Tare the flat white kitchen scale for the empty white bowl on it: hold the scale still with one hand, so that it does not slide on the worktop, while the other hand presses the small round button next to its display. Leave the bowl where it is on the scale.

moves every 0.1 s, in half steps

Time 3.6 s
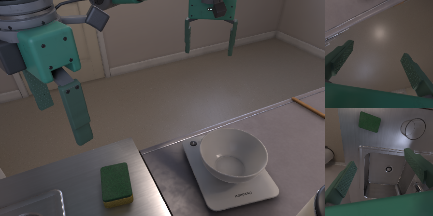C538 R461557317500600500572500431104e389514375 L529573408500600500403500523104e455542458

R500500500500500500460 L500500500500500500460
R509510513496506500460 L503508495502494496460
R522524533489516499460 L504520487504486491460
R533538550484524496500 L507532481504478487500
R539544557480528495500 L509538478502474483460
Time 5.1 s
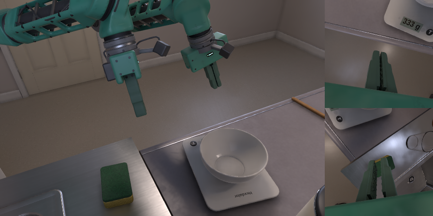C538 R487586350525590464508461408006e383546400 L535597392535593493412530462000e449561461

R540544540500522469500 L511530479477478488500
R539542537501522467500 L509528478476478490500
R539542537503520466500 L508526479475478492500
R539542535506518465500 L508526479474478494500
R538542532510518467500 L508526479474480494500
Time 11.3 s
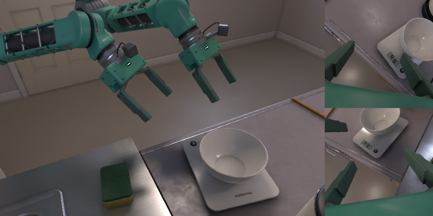C538 R495591370568565467456500410104e360563409 L538591386554575462442500419103e436564473

hold
hold
hold
hold
hold
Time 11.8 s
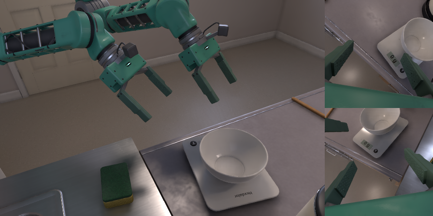C538 R495591370568565467456500410104e360563409 L538591386554575462442500418103e436564473

hold
hold
hold
hold
hold
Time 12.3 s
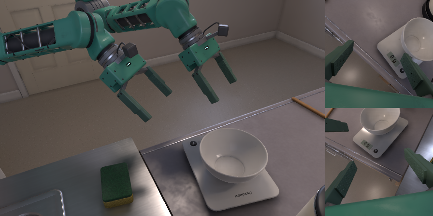C538 R495591370568565467456500410104e360563409 L538591386554575462442500418103e436564473

done
